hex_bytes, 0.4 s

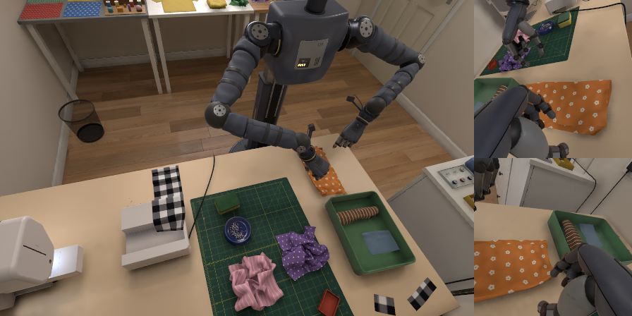R 396 821 538, 9 98 16, 91 -1 -42, 25, tips 15 19 125, 15 74 126, 7 44 74, -10 40 66, -22 39 59. L 544 823 710, -12 99 8, 63 1 77, 26, tips 15 -19 124, 15 -75 125, 6 -44 74, -10 -40 66, -21 -40 60. Base. Camera 1677, 6 81 58, 100 -8 0

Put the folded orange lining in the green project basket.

89F7A17ED7A7874993BD08008008008008008008008008008008008008008008006E88587A284788167ABCC800800800800800800800800800800800800800800800800800800
